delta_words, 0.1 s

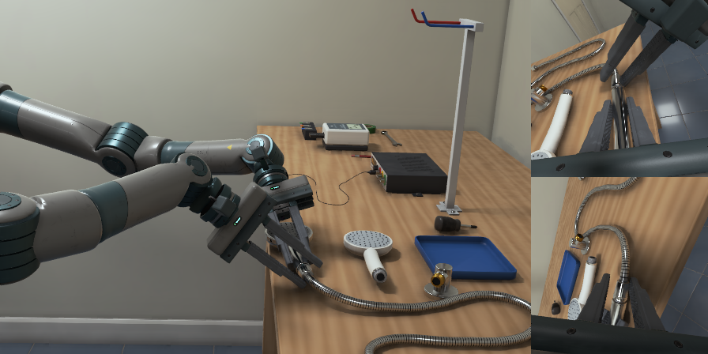R 87 496 1089, 80 60 0, -59 79 -20, 34. L 78 505 1157, 27 50 -82, -95 27 -15, 25. Camera 529, 1 29 96, 100 -4 0

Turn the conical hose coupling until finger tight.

R right 1 up 2 away 1 tipleft 3 close 34 L right 0 tipaway 0 close 25
